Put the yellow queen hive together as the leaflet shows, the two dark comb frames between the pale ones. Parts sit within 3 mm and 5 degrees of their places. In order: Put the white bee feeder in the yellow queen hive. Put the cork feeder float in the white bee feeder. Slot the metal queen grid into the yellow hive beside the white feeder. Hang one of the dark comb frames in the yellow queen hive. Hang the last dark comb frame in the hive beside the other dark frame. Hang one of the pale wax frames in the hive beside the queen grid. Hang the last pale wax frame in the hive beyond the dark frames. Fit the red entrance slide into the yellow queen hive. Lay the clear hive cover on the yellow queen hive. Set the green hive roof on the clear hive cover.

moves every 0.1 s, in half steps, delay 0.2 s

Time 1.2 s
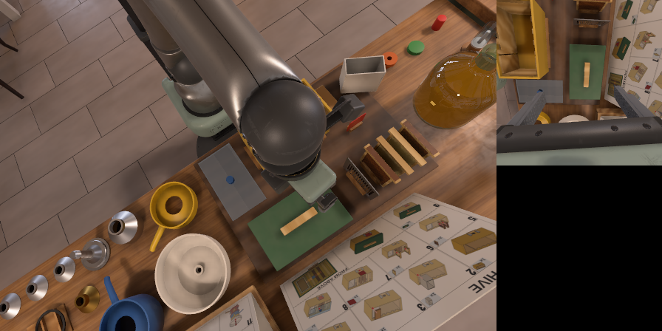C572 R503618275507600499564495423110e446554349

hold
B500497500
B500488500
B500475500
B500464500
B500455500
B501447500
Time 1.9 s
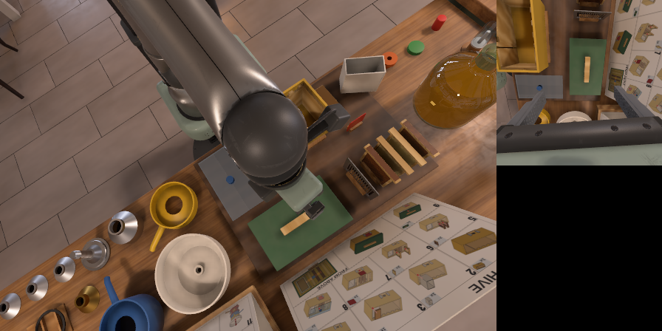C572 R494618269507600499564495423110e438554344

B501441499
B500438499
B500437500
B500439500
B500444500
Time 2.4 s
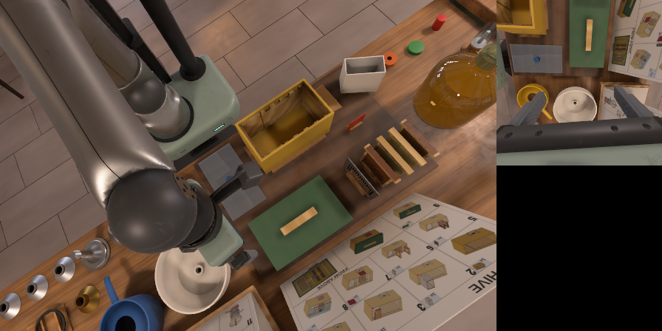C572 R466618251507600499564495423110e410554326

B501450500
B501458500
B500468500
B500479500
B500491500
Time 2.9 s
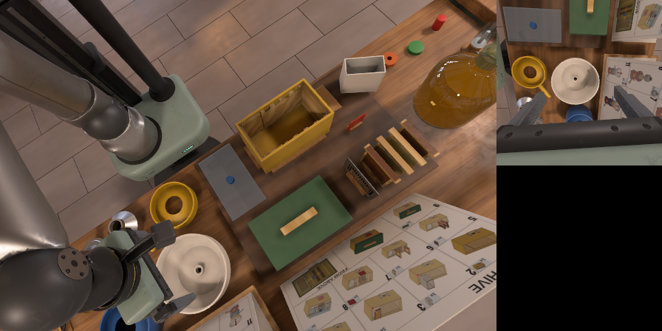C572 R444618237507600499564495423110e388554311

hold
hold
hold
hold
hold
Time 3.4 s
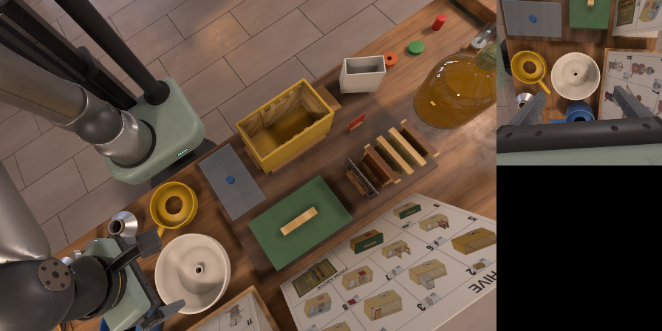C572 R443618236507600499564495423110e387554310

R507504504501498498500
R531514514502496494500
R566530531505492486500
R598544552510486477500
R624554574514484469500e515504486
R639558599518486465500e515506483
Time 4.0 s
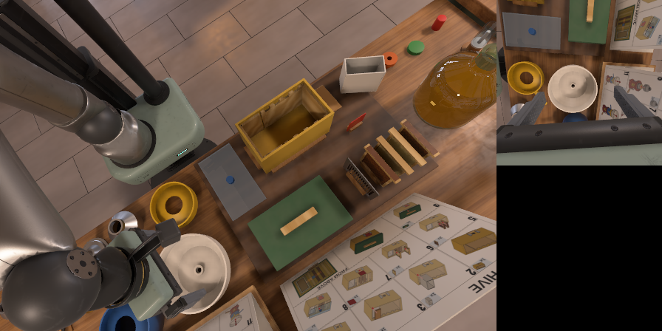C572 R456624243518598505568491427110e389554309

R644556621520488462500e517506483
R640552637523492462500e519506485
R624546644526500464500e517508483
R603540644528504468500e516508482
R581532635527508476500e515506483
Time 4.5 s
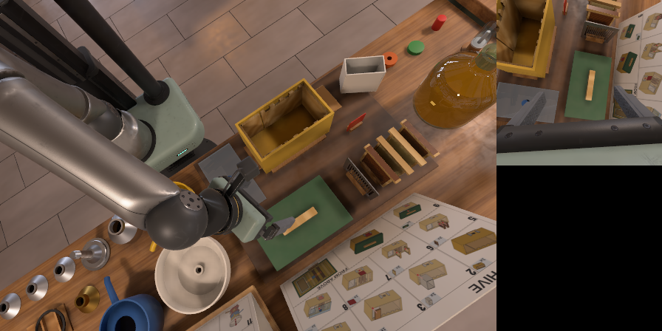C572 R494639277547584526569482430110e394556304

R559526621524510481500e513506485
R539520601520510486500e509506487
R523516576515510492500e505504488
R512512553511508496500e502504491
R505506531507504498500
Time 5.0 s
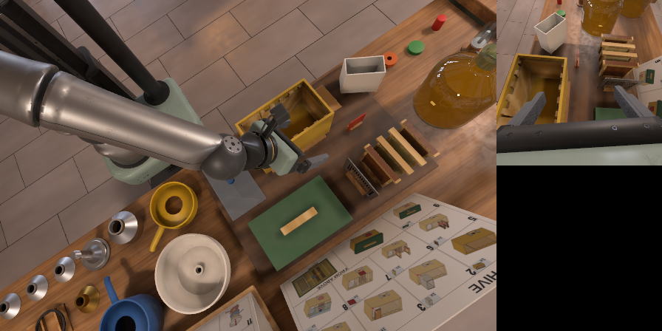C572 R509646307562569537560487421110e397557301

R502502513
hold
hold
hold
R508502515501506498494
R518504534503512497481
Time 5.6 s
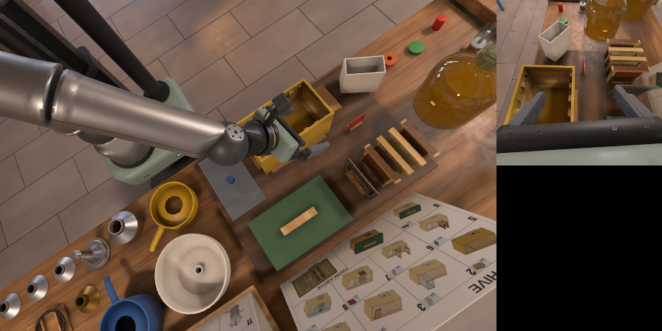C572 R510647311563568538559489420110e397558300

R528504556505518497500
R537506570507524495484
R537506570504522495500
R529510561503520497500
R526508558505520497485
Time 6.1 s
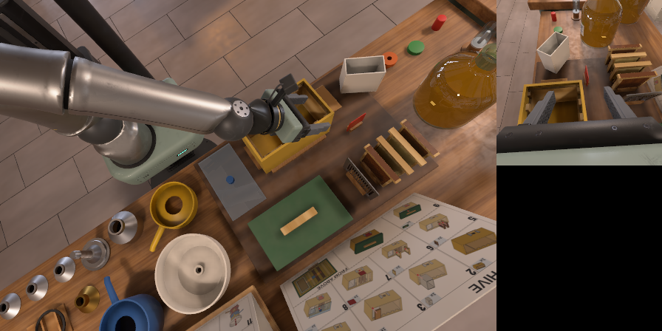C572 R517649325571564530545491411075e402559300

R534502562507524495500e563564414
R545500582507528492485
R547506592507530492500
R548510588508532494488
R545512585507530495500
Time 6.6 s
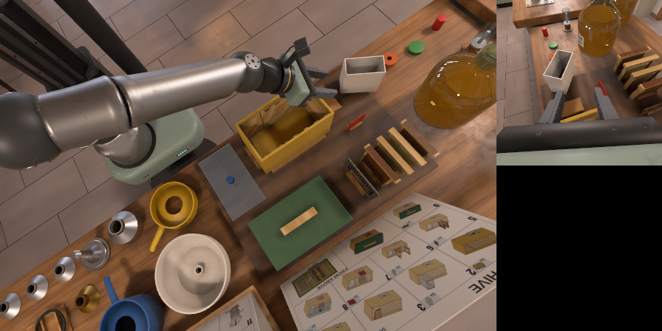C572 R527651345578560516524495403045e422574285

R544516574505526494495
R540520554504518495500
R536524537503512497500
R527522518
R517518507500502497500
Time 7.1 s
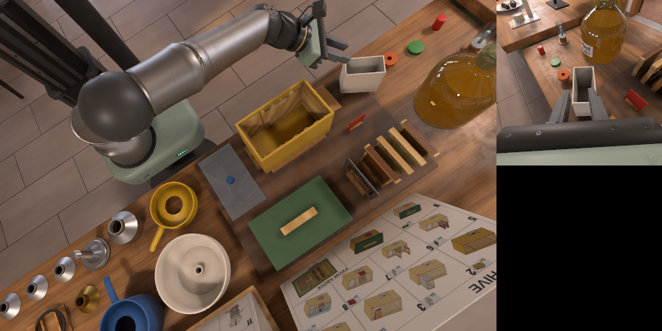C572 R539655364583556500500500400028e442585299

R510510501
R504504501500500500500
hold
hold
hold
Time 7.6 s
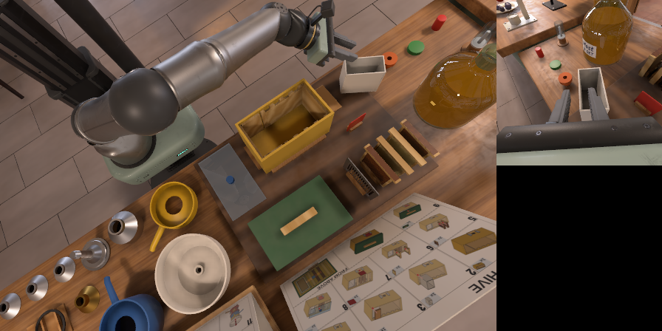C572 R542658366583555499498500400028e445587300

hold
R508508499500500500497
R518518500
R527528500
R528530501500500500497
R526526501
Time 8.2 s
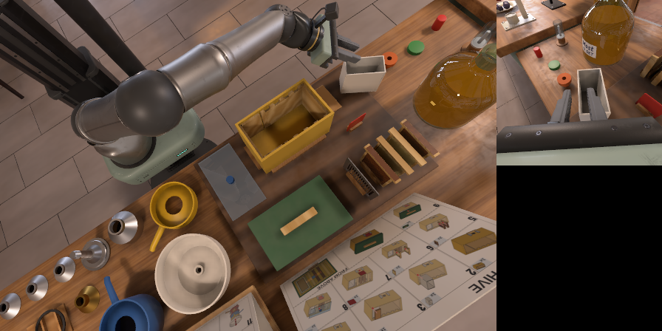C572 R546662366583555499498500400025e448591301

R520522499
R514516499
R510510501
R506504500
hold
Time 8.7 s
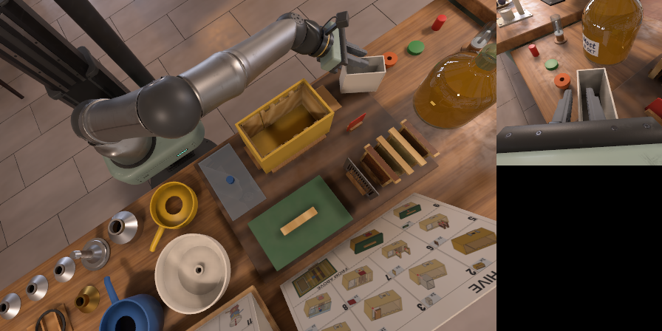C572 R551667366583555498498500400022e452596302

hold
R500500500500500500478
hold
hold
hold
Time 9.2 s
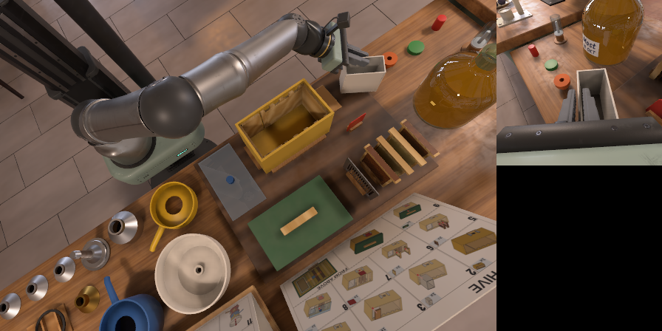C572 R551667366583555498498500400002e452596302

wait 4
R502500501
hold
hold
hold
R500480500e495494496
R500458500
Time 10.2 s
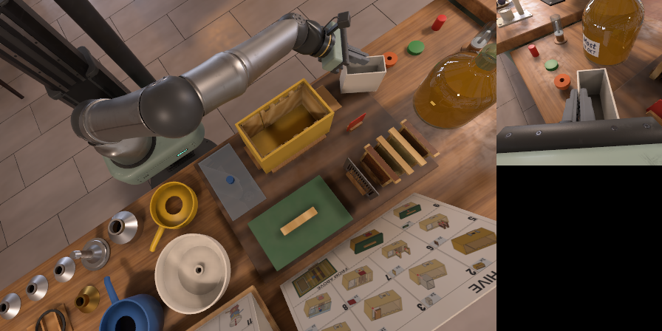C572 R551667366583555498498500400002e452596302

R497434497500502500500
R492414493500504500500
R479404484500510500500
R466406472500516500500
R448422457500524500500
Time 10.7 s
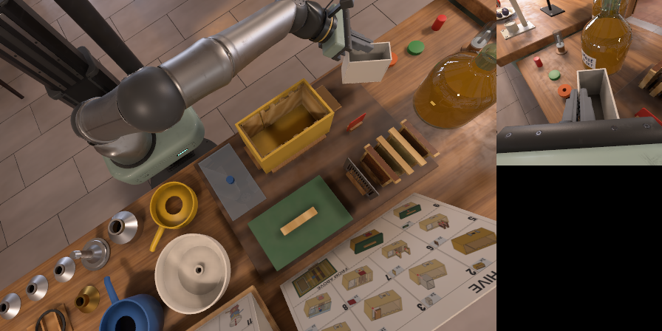C572 R549648364583556495494500400002e444586302

R431442442499530502500e439444497
R422462437499534502500e439450500
R421480433500538500500e439454505
R418490433500538500500e441458509
R418494433500538500500e443462511
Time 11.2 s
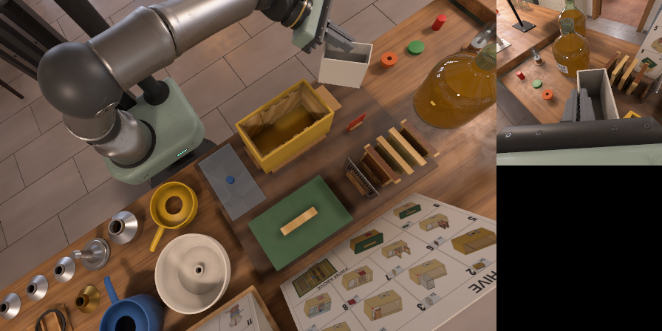C572 R530634349578556472466500406002e427570302

R418494433500538500500e443466514
R415494433499538502500e440466517
R415494433499538502500e439468521
R417494434500538500500e438470525
R420496437500536500500e439474527
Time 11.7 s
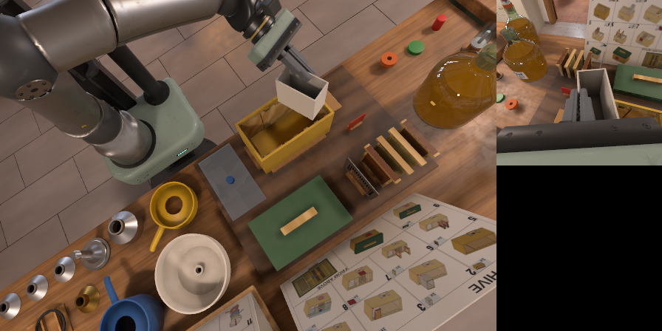C572 R507632330564556447436500423002e410560306

R427500444499532502500
R439510454499526502500
R454518465500520500500
R473520479500514500500
R489520491
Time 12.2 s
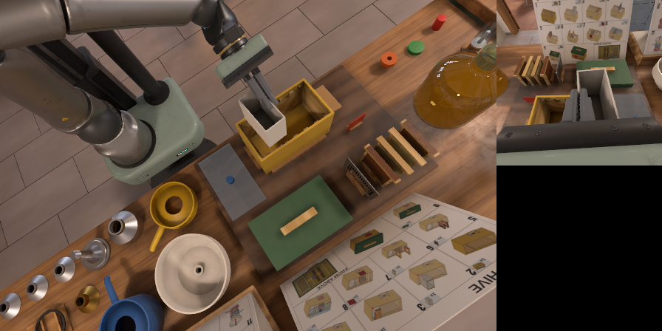C572 R489633316547555431418500443002e396555313

R498512499
hold
hold
R500506500
R500514503
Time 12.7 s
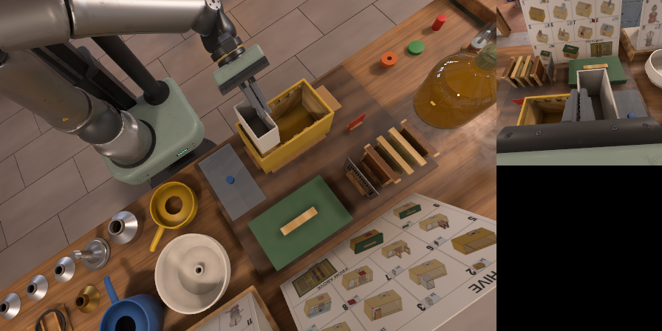C572 R488636315545555430416500446002e398555312

R500520503
R500524503
R500528500
R500532500
R500544500e544522477
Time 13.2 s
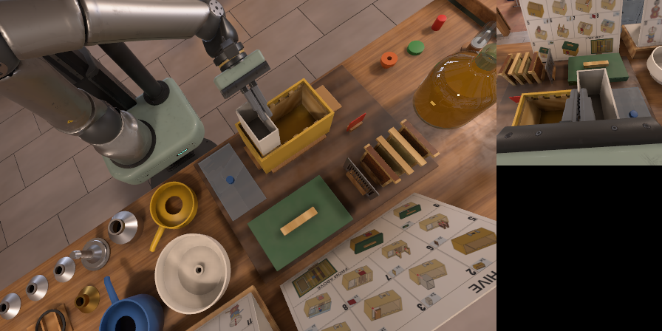C572 R488642316545555430416500446002e404557309

R500558500e557528475
R498564499e561530479
R497562500e559532485
R500552500
R500540500
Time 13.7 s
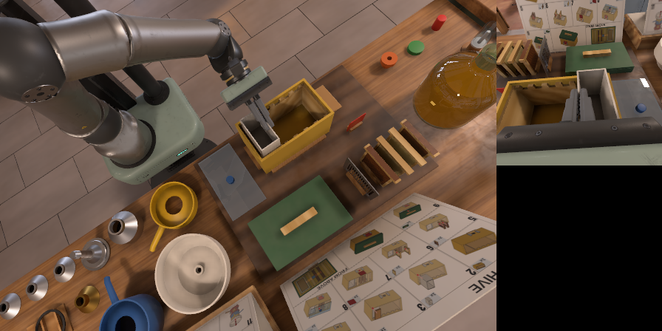C572 R487657315545555430416500446002e419565304

R497528500
R500520500
hold
R500502500
hold
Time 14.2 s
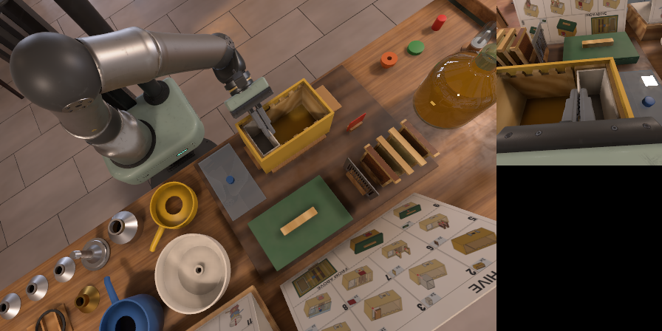C572 R487664316545555430416500446002e425569303

hold
R500502500500500500510
hold
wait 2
R499488502
R497470503
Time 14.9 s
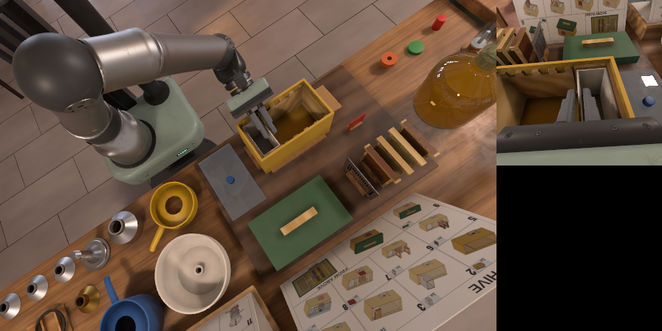C572 R487665316545555430416500446012e425569303

R498458506
R496452510
R503458521500502500507e478488510
R521470540e515506508
R541484560502500501514e546522514
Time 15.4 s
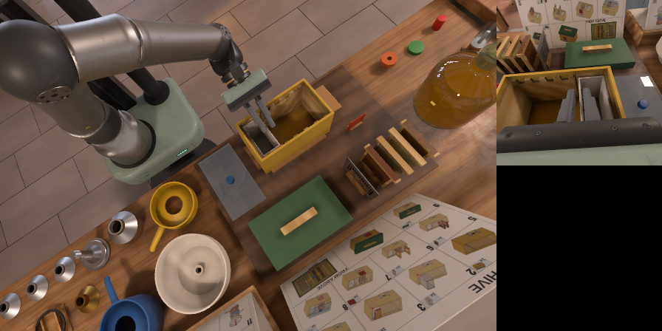C572 R487655318545555430416500446012e417564306

R553490576e568534523
R561494585500500500510e577544533
R564496588e575548542
R562498590500498500510e570548548
R564498588502498501500e564548554
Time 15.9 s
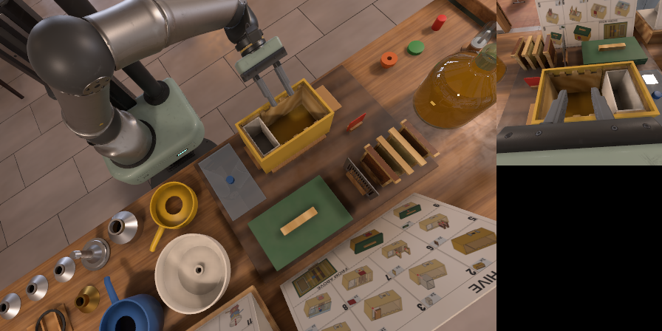C572 R500651337544556430416500446038e435574313

R562514581503500500507e560554556
R555540570e556562555
R543564548500498500500e551562542
R527580521
R514580499
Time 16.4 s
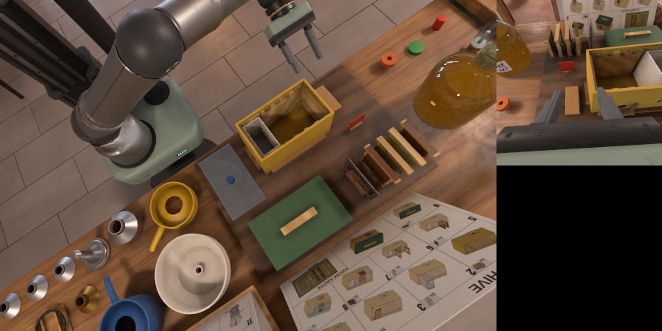C572 R516657359544557431416500446055e451589328

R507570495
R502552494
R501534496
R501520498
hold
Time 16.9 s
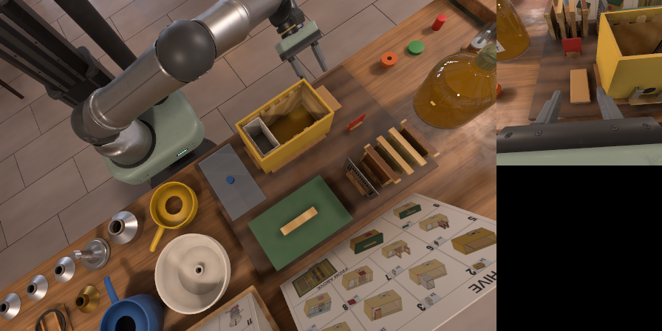C572 R519675359544557431416500446055e457598329

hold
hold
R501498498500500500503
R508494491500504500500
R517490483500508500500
